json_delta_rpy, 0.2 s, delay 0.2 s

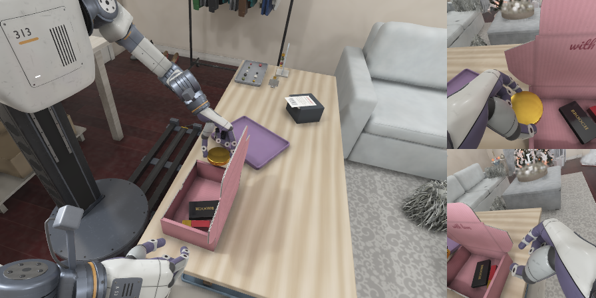R 626 -216 180, -11 78 -62, 99 14 0, 18, tips 15 24 125, 15 70 126, 6 44 74, -10 40 66, -21 39 60. L 559 119 111, 25 -47 -85, -89 -46 0, 42, tips 15 -8 124, 15 -85 126, 6 -45 63, -10 -42 56, -22 -42 51. Base. Camera 786 -385 638, -29 68 -68, 90 44 6

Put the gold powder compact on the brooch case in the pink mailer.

{"left": {"position": {"x": 9.2, "y": -44.7, "z": -2.2}, "grip": 0.28}}
